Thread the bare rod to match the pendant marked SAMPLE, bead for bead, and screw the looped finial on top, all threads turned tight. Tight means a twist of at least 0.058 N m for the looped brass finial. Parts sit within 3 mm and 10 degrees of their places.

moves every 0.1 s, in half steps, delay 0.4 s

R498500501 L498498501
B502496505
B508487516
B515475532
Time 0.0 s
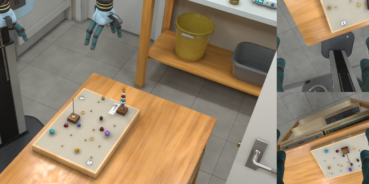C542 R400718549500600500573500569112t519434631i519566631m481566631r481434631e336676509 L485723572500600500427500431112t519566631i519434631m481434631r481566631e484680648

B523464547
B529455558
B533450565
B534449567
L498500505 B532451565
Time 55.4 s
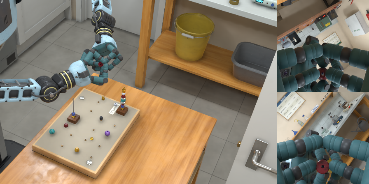C542 R491708517582488556544575451000t519494608i519508608m481515609r481485609e378692457 L489717517509526404584446494000t519507608i519493608m481488609r481511609e465688643

hold
Lt500501500i500499500m500502499r500499499
Rt500501500 Lt500506501i500495501m500498500r500502500
Lt500510501i500490501m500494500r500506500
Lt500511501i500489501m500493500r500507500
Lt500507500m500494500r500506500
hold
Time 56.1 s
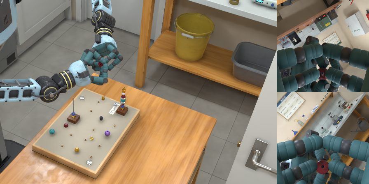C542 R491708517582488556544575451000t519493608i519507608m481514609r481485609e378692457 L489717517509526404584446494000t519508608i519492608m481488609r481512609e465688643

hold
hold
L502504514
L509512535
R494500500498500501500 L511524555503504491500
R489502493495498504500 L506532565510512472500
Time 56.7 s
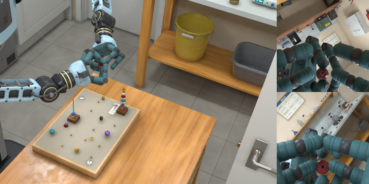C542 R491708517582488556544575451000t519494608i519507608m481514609r481485609e378692457 L489717517509526404584446494022t519519609i519481609m481481609r481519609e465688643

R483520505488496510500 L496538566517520453500
R477552533477494520500e504476505 L488540561524526436500
R471582560467492527500e516482510 L485542557528530428500e486498534
R464600572460490532500e520492510 L488542556531530425500
R460600571457488530500e511530501 L492540553530528430500
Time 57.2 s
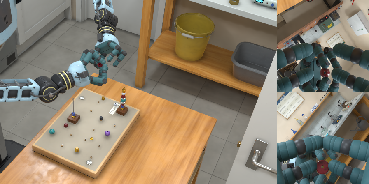C542 R490709516581492557543575450000t519494608i519507608m481514609r481485609e377690456 L491722528508530405575435486022t519519609i519481609m481481609r481519609e462694652

R456590560458490526500e498582494 L496534547527524441500e491488511
R458576545460492521500e494590495 L498528540524522448500e489494518
R455572535458496520500e501566502 L500528540524520450500
R443580533446496521500 L505530549529522445500
R433586527433498521500 L511534562535526437500
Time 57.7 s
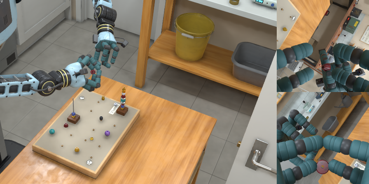C542 R483729530575525561533566432000t519494608i519507608m481514609r481485609e379695456 L489732540508545411528413458022t519519609i519481609m481481609r481519609e459693659

R428578512424504518500 L518534570539528431500
R431560494422510512500e530484514 L521532573542528428500
R440540477428514506500e528490514 L526528576545526429500
R453530471442514502500e521508512 L529522577547526431500
R471532476465510501500e509526508 L533516578548524432500
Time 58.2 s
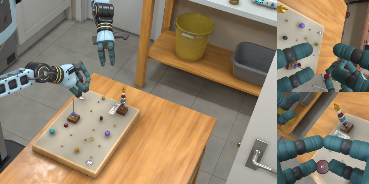C542 R472746535569555547527541413000t519494608i519507608m481514609r481485609e379704457 L491739550515558420487421440022t519519609i519481609m481481609r481519609e456692664

R486536488484506501500e504534507 L535512579550522434500
R494526495e502526506 L536504575548520439500
L531500566543516449500
L520496542527510466500
R496500501
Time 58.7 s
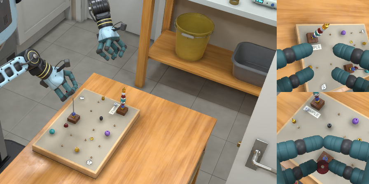C542 R462757530570570513518501402000t519494608i519507608m481514609r481485609e383707459 L499745569537570439438470428022t519519609i519481609m481481609r481519609e449692672

L499498504505500496500
hold
hold
hold
hold
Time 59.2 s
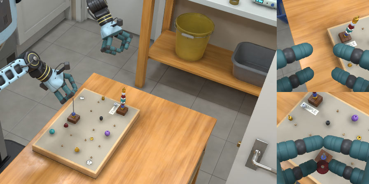C542 R462758530570571512517500402000t519494608i519507608m481514609r481485609e383708459 L503745578550570449429500430022t519519609i519481609m481481609r481519609e446693675

hold
R497498497
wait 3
R509500501
R520500502
R526502502
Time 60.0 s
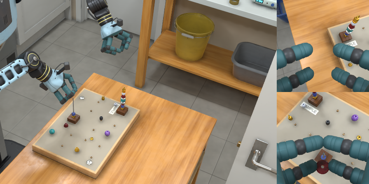C542 R462758530570571512517500402000t519494608i519507608m481514609r481485609e382708459 L503745578550571450429500430022t519519609i519481609m481481609r481519609e446693675

R521502502
R513502500
R504502499
hold
hold
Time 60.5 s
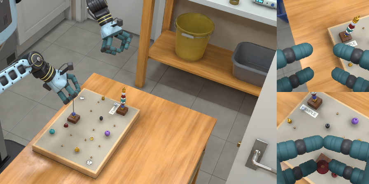C542 R466759530569571512518500402000t519494608i519507608m481514609r481485609e385709461 L503745578550571450429500430022t519519609i519481609m481481609r481519609e446693675

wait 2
R496500499
R496502499
R496504499
R496506501
R498506501
R498506501
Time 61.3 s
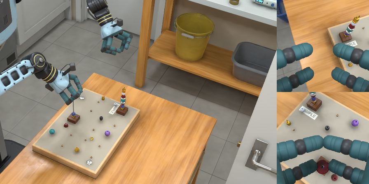C542 R466759530570571512518500402000t519494608i519507608m481514609r481485609e385709461 L503745578550571450429500430022t519519609i519481609m481481609r481519609e446693675

R497504499
R496506499
R496506499
R497506499
hold
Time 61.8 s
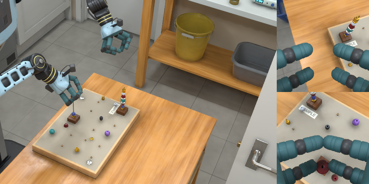C542 R466761530570571512517500402000t519494608i519507608m481514609r481485609e385710461 L503745578550571450429500430022t519519609i519481609m481481609r481519609e446693675

hold
hold
R496524501e497524505
R496550501e494544508
R496572501e492558513
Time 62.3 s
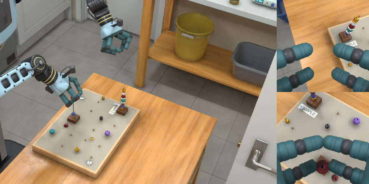C542 R466762530570571512518500402000t519494608i519507608m481514609r481485609e385711461 L503745578550571450429500430022t519519609i519481609m481481609r481519609e446693675

R498576501e488564516
R497566499e488554514
R497552499
R496530499
hold
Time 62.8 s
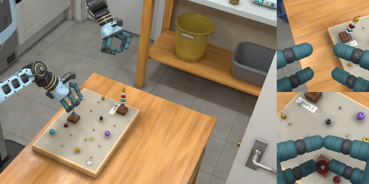C542 R467772531569571512518500402000t519494608i519507608m481514609r481485609e384719463 L503745578550571450429500430022t519519609i519481609m481481609r481519609e446693675

hold
hold
Rt500499500
Rt500496500i500503500m500500499r500500499
Rt500490501i500509501m500504500r500497500
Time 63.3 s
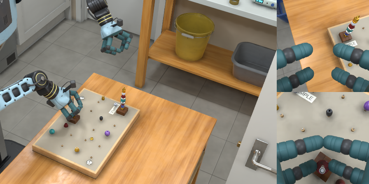C542 R466779531570571512517500402000t519494608i519507608m481514609r481485609e382724464 L503745578550571450429500430022t519519609i519481609m481481609r481519609e446693675

Rt500487501i500513501m500506500r500495500
Rm500506501r500495501
Rt500494500m500504500
hold
Rr500499500
R497494499
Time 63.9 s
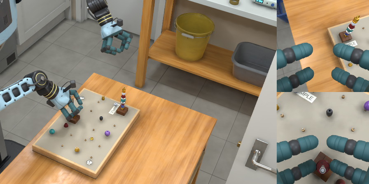C542 R466779531570571512517500402018t519483609i519516609m481518609r481482609e382724464 L503745578550571450429500430022t519519609i519481609m481481609r481519609e446693675

R497466499
R497434499
R498402501e510450486
R499384498
R507384481498498507500
R515396455496494514500
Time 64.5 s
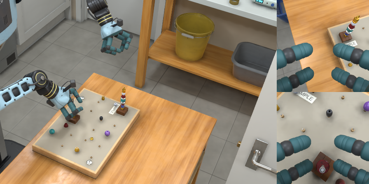C542 R466776531570571512517500402026t519479609i519521609m481521609r481479609e382722464 L503745578550571450429500430022t519519609i519481609m481481609r481519609e446693675

R526426425495492523500
R536454403494490527500
R540484389493488532500
R543504384494486533500
R541522384492486536500
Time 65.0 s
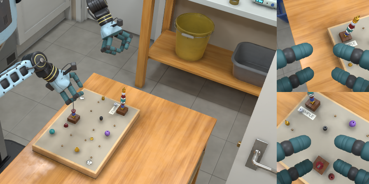C542 R468754526566574512519499402026t519479609i519521609m481521609r481479609e383709460 L503745578550571450429500430022t519519609i519481609m481481609r481519609e446693675

R540536389491486537500
R536556394488486535500e550498532
R533572404486486536500
R526590416485488532500
R520602431486488530500
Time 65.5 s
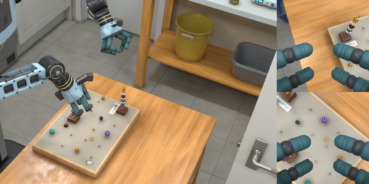C542 R477753502544589513529500404026t519479609i519521609m481521609r481479609e385704460 L503745578550571450429500430022t519519609i519481609m481481609r481519609e446693675

R513612450487490525500
R506610467488492523500
R501594483490494514500
R498572494492496507500
R496544499494498502500
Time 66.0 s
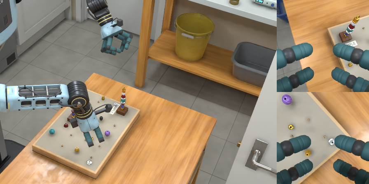C542 R484771483519598509539501408026t519479609i519521609m481521609r481479609e399709472 L503745578550571450429500429022t519519609i519481609m481481609r481519609e446693675

hold
hold
hold
hold
R497510503t500501499i500498499m500499499r500502499
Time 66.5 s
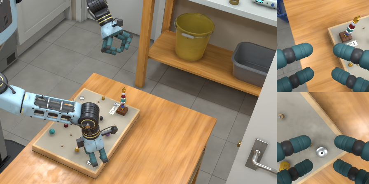C542 R485788479510599505542500409026t519479609i519521609m481521609r481479609e405715482 L503745578550571450429500430022t519519609i519481609m481481609r481519609e446693675

R497520503t500503498i500496498m500496498r500505498
R497526503t500501500i500499500m500499500r500501500
R496524501t500502500i500497499m500497499r500503499
R496518501t500500501i500499500m500500501r500501500
R496510501t500502499i500496499m500497499r500504499
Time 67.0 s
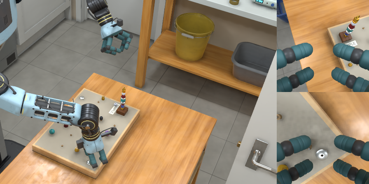C542 R485790480510599504542500409023t519480608i519519608m481520608r481480608e405716483 L503745578550571450429500430022t519519609i519481609m481481609r481519609e446693675

Rt500500501i500501501m500500501r500499501
hold
hold
hold
Rt500505500i500495501m500496501r500504501
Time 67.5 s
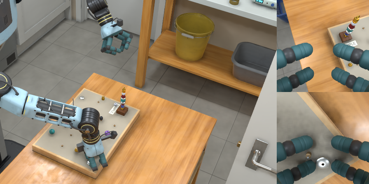C542 R485794480510599504542500409019t519482608i519517608m481518608r481483608e406718485 L503745578550571450429500430022t519519609i519481609m481481609r481519609e446693675

Ri500495500
R496500499t500505499i500495500m500495500r500505500
Rt500505500i500495500m500495500r500505500
Rt500505500i500495500m500500499r500500499
Rt500505500i500495500m500501500r500499500
Rt500505500i500495500r500499500
R496500499500500500500t500505500i500495500
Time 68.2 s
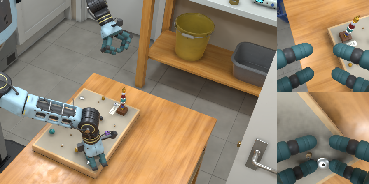C542 R485794480510599504542500409011t519487609i519514609m481515609r481486609e406718485 L503745578550571450429500430022t519519609i519481609m481481609r481519609e446693675

Rt500500499i500499500m500499500r500501500 L497498499
Rt500500498i500498497m500497498r500503498
Rt500500499i500499498m500497499r500502499
R496498499t500501499i500498497m500496498r500504498
R496494499
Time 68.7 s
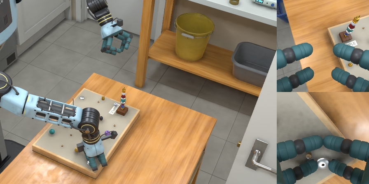C542 R485794480510599504542500409000t519494609i519507610m481515609r481485609e406718486 L503745578550571450429500430022t519519609i519481609m481481609r481519609e446693675

R496492499i500500499m500499500r500501500
R496488499
R496482501m500499499
R496478501t500501500i500498500m500497499r500503499
R496472499t500502499i500497499m500497498r500504498
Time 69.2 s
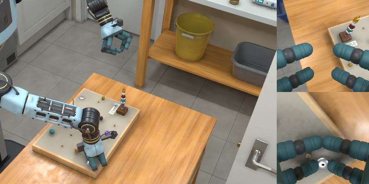C542 R485794480509599504542500409000t519493608i519507607m481513608r481487608e406718485 L504745578550571450429500430022t519519609i519481609m481481609r481519609e446693675

R496468499
R496466501t500501500i500499500m500498499r500502499
R496470499
R496480499e503486497
Ri500499499
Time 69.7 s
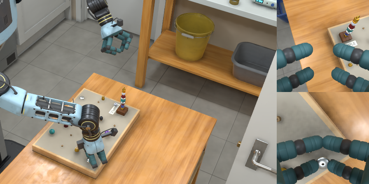C542 R485789480510599504542499409000t519494608i519507608m481513609r481487609e405716483 L504745578550571450429500430022t519519609i519481609m481481609r481519609e446693675

Rt500500499
hold
hold
R492474509
R487448519t500501500
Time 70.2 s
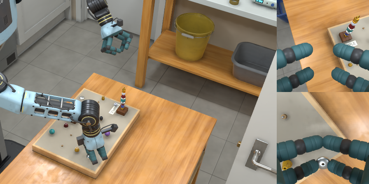C542 R485785480510599504542500409000t519493608i519507608m481513609r481487609e405713481 L503745578550571450429500430022t519519609i519481609m481481609r481519609e446693675

R477426545
R465420570
R456426592
R453436603e487466479
R449446611e494470489
R448456615
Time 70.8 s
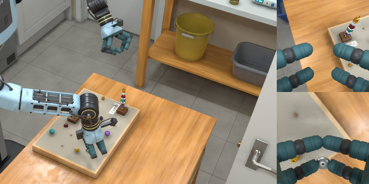C542 R483777485510599504542499409000t519493608i519507608m481513609r481487609e401708475 L504745578550571450429500430022t519519609i519481609m481481609r481519609e446693675

R448462615
R448466615
R449474611
R452482601
R465498576
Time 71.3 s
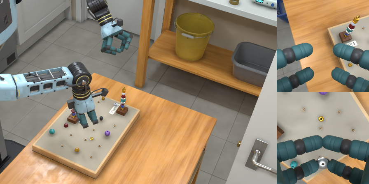C542 R474765505511599503542499409000t519493608i519507608m481513609r481487609e399703471 L503745578550571450429500430022t519519609i519481609m481481609r481519609e446693675

R477510547503498501500
R488514521
R492508507
hold
hold
